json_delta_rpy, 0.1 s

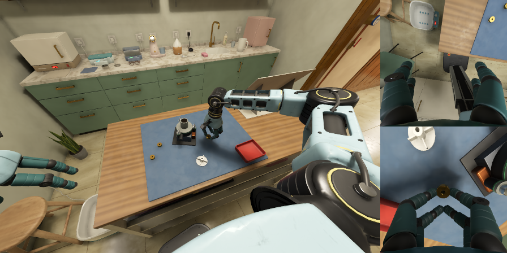R 446 -337 77, 1 0 -100, 95 32 1, 18, tips 19 -18 131, 19 17 131, -19 7 127, -19 -7 127. L 352 212 296, 0 0 -100, 0 -100 0, 112, tips 19 66 131, 19 -66 131, -19 -66 131, -19 66 131. Base. Head -28 47. Camera 123 -39 585, 60 -33 -73, -47 -88 0

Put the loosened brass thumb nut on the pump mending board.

{"right": {"position": {"x": -1.0, "y": -0.9, "z": -9.7}, "grip": 0.03, "thumb": {"thumb_x": 0.0, "thumb_y": 1.1, "thumb_z": 0.0}, "index": {"index_x": 0.0, "index_y": -1.7, "index_z": -0.5}, "ring": {"ring_x": 0.0, "ring_y": 1.1, "ring_z": -0.1}}}
